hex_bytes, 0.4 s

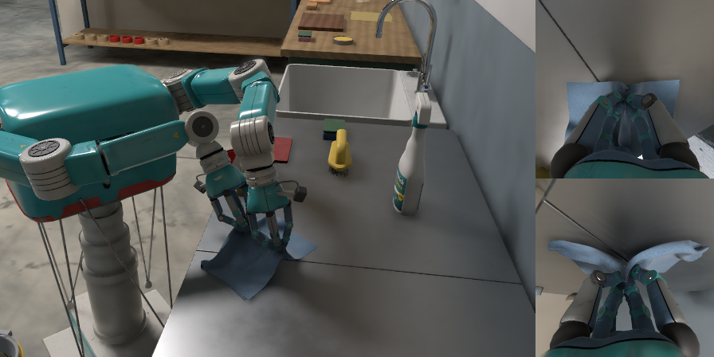R -36 596 838, 43 81 -40, 90 -41 15, 0, tips 0 -7 122, 10 0 123, 0 4 126, -4 0 124. L 30 593 776, 24 94 -25, 3 -26 -97, 1, tips 0 7 124, 7 0 126, 0 -7 123, -9 0 123. Camera 653, 1 50 87, 100 -2 0

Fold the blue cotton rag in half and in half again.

58D8E35E865B912549FFF8008008008008008008007FA7F07F580081190B8F153B7CF8624A4FFF800800800809800824800800800800800800
